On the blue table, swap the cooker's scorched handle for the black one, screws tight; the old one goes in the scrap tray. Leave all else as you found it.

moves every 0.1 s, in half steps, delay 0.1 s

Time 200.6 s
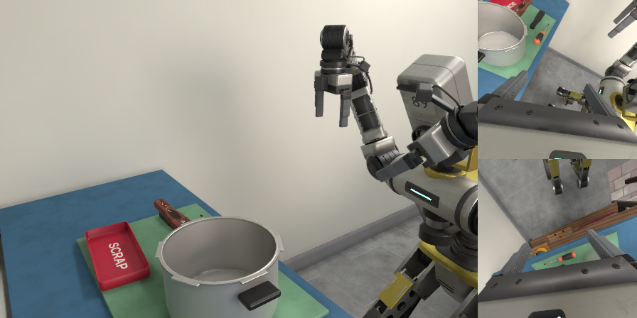C521 R559574508500600499534499406110e588554565 L572572423458564564572482567110e636593372

hold
R500498500 L500496500
R500490500e500490500 L500490500e500490500
R500478500e500478500 L500480500e502480499
R500468500e500468500 L500470500e502468499
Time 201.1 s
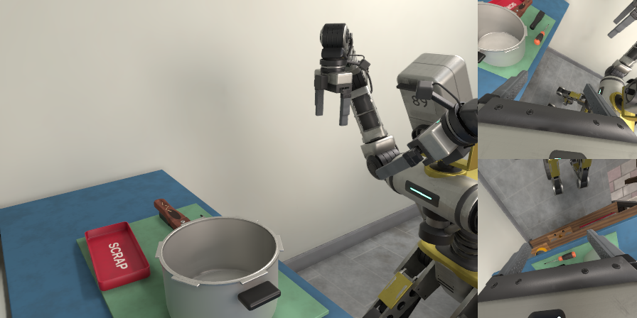C521 R559572508500600499534499406110e588553565 L572570423458564564572482567110e636592373

R500462500e500462500 L500460500e500462500
R500454500e499458498 L500452500e496456501
R500448500e502454493 L500448500e495452504
R500452500e501456496 L500454500e499454502
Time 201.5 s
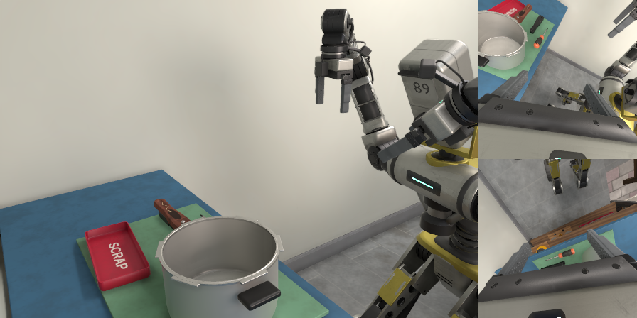C521 R559563509500600499534499406110e588545565 L572561423458564564572482567110e636584373

R500456500e504456499 L500456500e500456500
R500458500e502456499 L500458500e500458500
R500458500e502458499 L500458500e500458500
R500460500e498460501 L500460500e500460500
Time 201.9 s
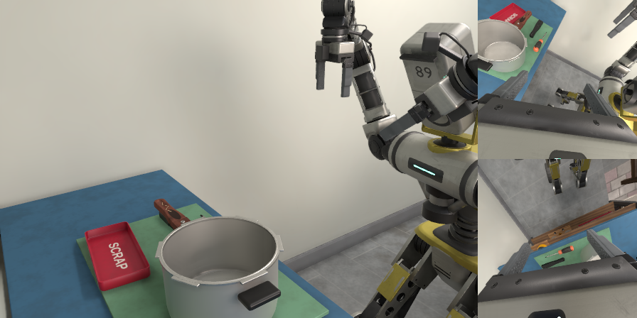C521 R559553508500600499535500406110e588535564 L572551423458564564572482567110e636574373

R500458500e500458500 L500458500e500460500
R500460500e497460503 L500460500e502460499
R500460500e501458502 L500460500e502458499
R500458500e502458499 L500458500e500458500
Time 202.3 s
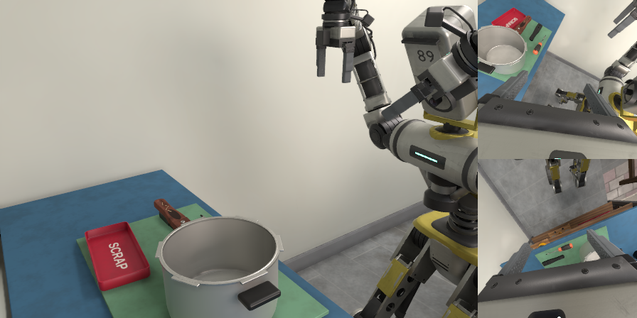C521 R559544508500600499534499406110e588526564 L572542423458564564572482567110e636566373

R500458500e498460501 L500460500e500460500
R500460500e496460501 L500460500e500460500
R500460500e498460501 L500460500e500460500
R500458500e504458499 L500456500e500458500
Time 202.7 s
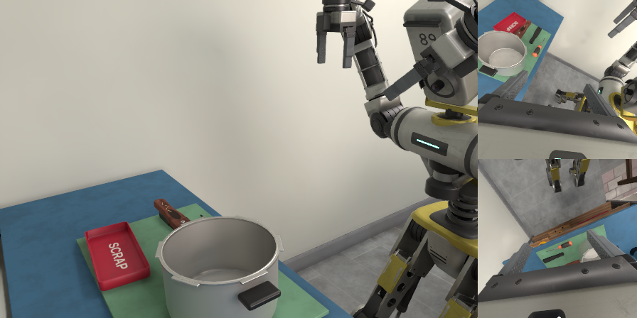C521 R559535508500600499534499406110e588517564 L572533423458564564572482567110e636557373

R500460500e500458500 L500460500e500458500
R500458500e500458500 L500458500e500458500
R500458500e500458500 L500458500e500458500
R500458500e500458500 L500458500e500458500
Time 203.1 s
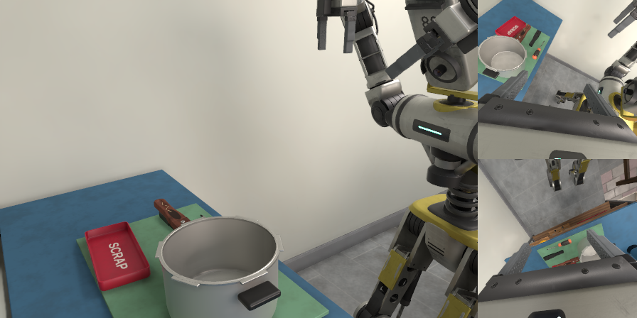C521 R559526508500600499534499406110e588508564 L572524423458564564572482567110e636548373

R500462500e497460503 L500462500e502460499
R500470500e498462507 L500470500e505466496
R500480500e500470506 L500480500e505474496
R500488500e499484504 L500490500
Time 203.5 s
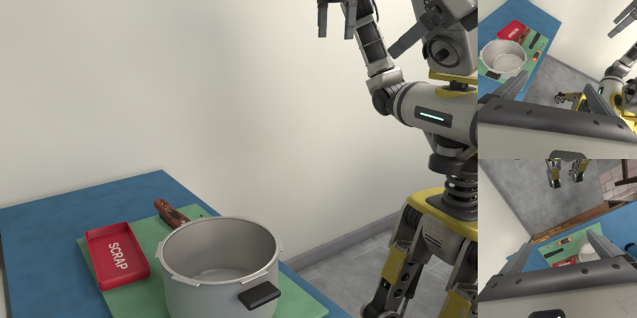C521 R559519508500600499534500406110e588500565 L572517423458565564572482567110e636539373

hold
hold
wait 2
B500500499
R500500500 L500498500 B501500491
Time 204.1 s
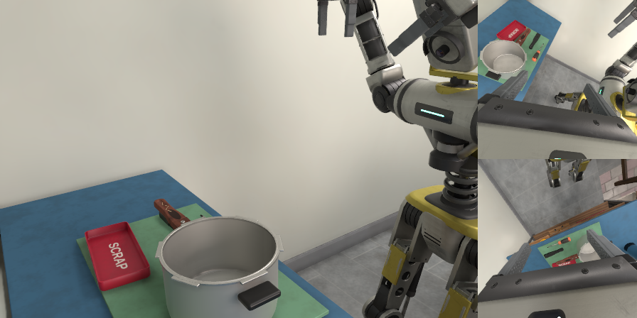C521 R559518508500600499534499406110e587498565 L572516423458565564572482567110e637537372

B503500478
B505500462
L497500503 B507500449
R499500502 L497500503 B509499439
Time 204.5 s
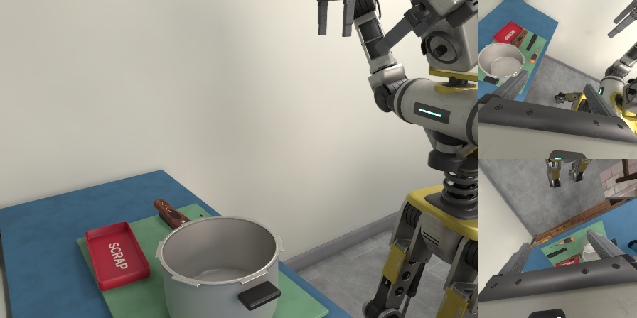C521 R559518513500600500529500404110e591498568 L566516427461564566576482562110e628537373

B510499432
B510499428
B510500427
B510500430
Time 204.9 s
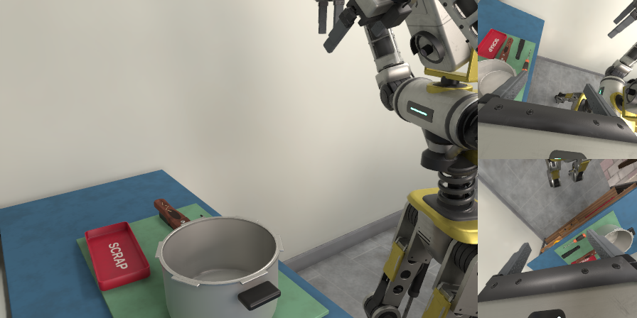C521 R560518529500600499509499400110e602498577 L550516443475565572587482546110e600537378

B509500437
B507499446
B506499458
B504500472
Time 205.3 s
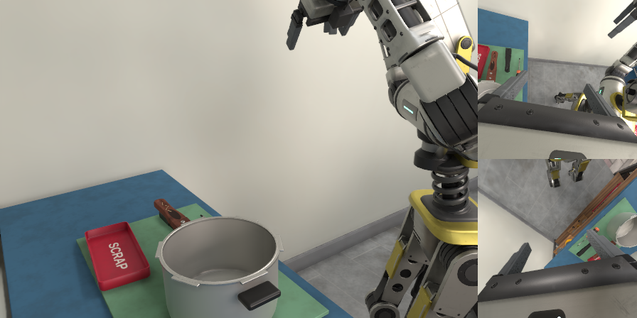C521 R564518543500600499490499401110e614498582 L537516461490565576594482528110e574537387

B502500487
L501500496 B505500497
R501498498 B516500501
B531500501
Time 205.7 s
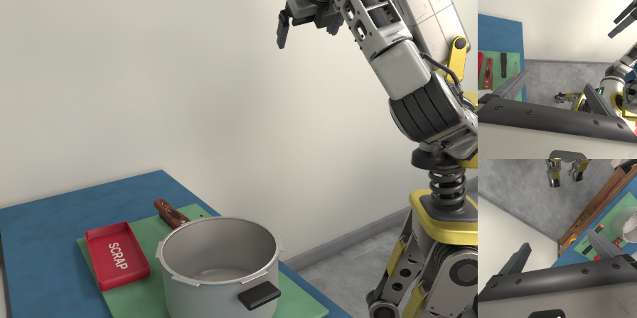C521 R565518547500600500485499401110e617498583 L535516467494564576596482523110e567537391

B544500500
B553500500
B559500500
R500500500 B562500500
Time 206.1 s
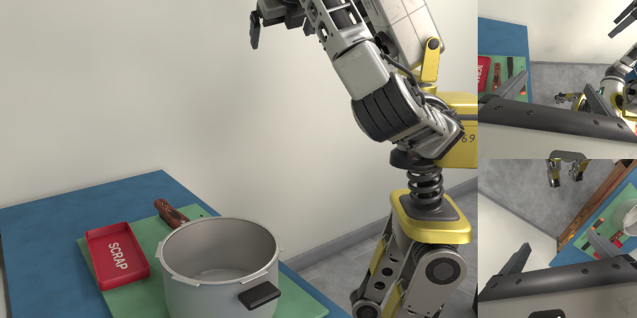C521 R548518550500600500485499401110e600498586 L518516469493564576596482523110e550537393

B561500500
B557500501
R502500499 B549500501
B539500500
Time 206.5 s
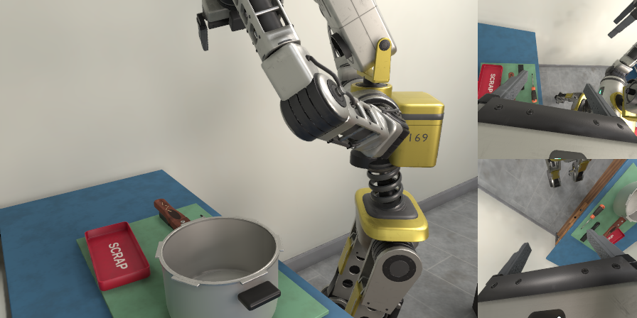C521 R522518554500600500485500401110e574498590 L491516473494565576595482523110e524537397

B526500500
B513500500
B503500504
B500500513
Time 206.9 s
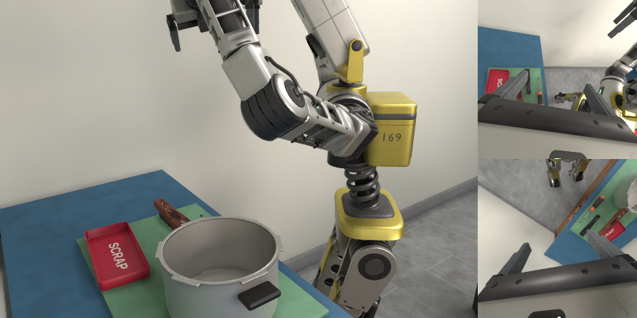C521 R509518556500600499485499401110e562498592 L479516475494565576595482523110e512537399

B501500526
L499500496 B504500539
B506500550
R499500498 B507501559
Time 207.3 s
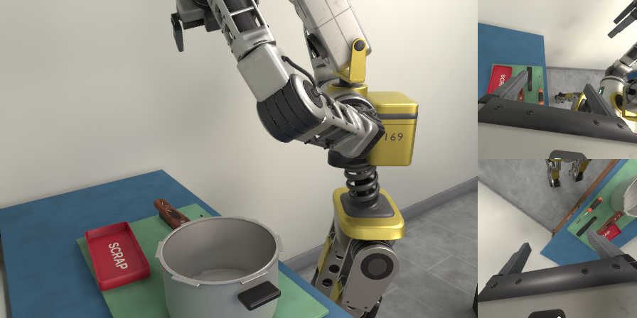C521 R506518551500600499492499400110e555498590 L481516468488565575594482530110e519537395

R499500498 B507501566
L499500498 B508500572
R499500498 B508500576
L500500500 B508501577
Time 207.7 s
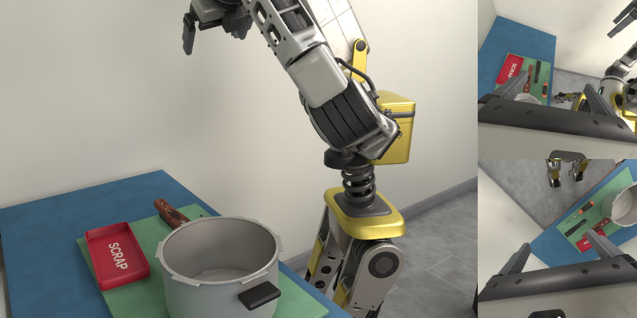C521 R495518535500600500511500401110e536498584 L487516449474564572586482548110e538537385

B508501576
B507500574
B507500569
B506500562
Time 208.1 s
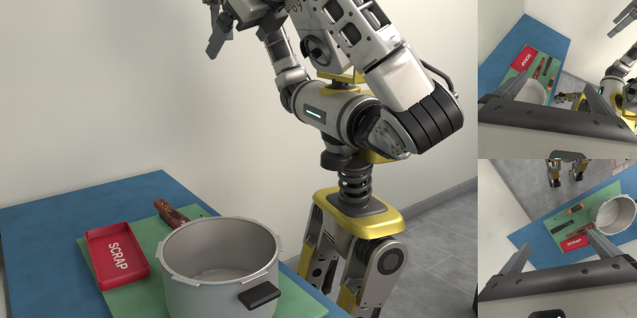C521 R487518515500600500534500406110e515498572 L499516430458564564573482566110e563537379

B505501553
B504501543
L501500502 B503500532
R499500502 L499500502 B502500520
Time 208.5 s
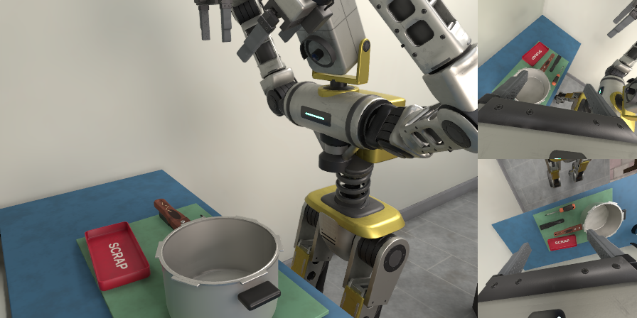C521 R484518500500600500549500413110e503498561 L510516418448564556561482577110e582537379

R499500504 L497500503
hold
L498500501
hold
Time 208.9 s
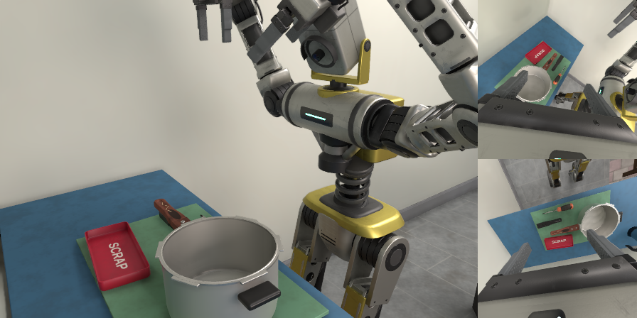C521 R484518497500600500552500414110e500498559 L512516416446564554558482579110e586537379

L500500500
hold
hold
R500502500500500500460 L498502501500500500460
R498514501498506499460e488508510 L490508507503498495460
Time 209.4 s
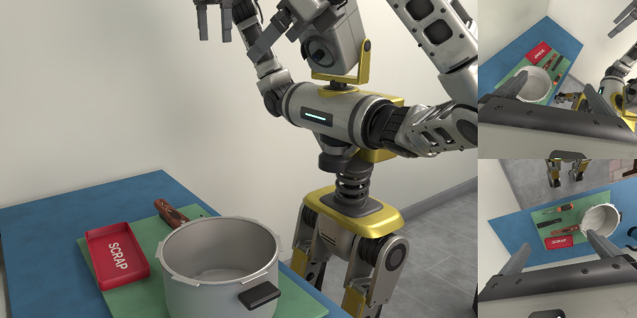C521 R484518498500600499552500414108e500498559 L512516416446564554558482579110e585537379

R498530501497512497460e474516520 L478516517505496488460
R495554504495522495475e461528532 L461528530507492479485
R493574504492530494500e452540543 L443540541511488472500
R491596505491540490500e439558548 L427550552513484465500
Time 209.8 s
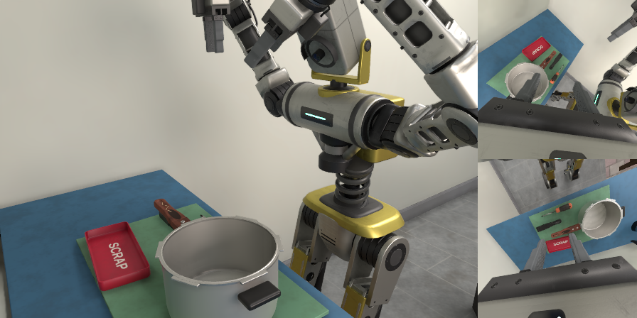C521 R483527498502600496541496409045e495501563 L506520421451568555552472581065e582536379

R491610505490546486500e433572550 L419558558514480461500
R491616505490548486500e442576552 L415560561513478459500
R491616505490548486500e454574550 L416560563513478457500
R493616506491548484500e468566548 L416560563511478457500
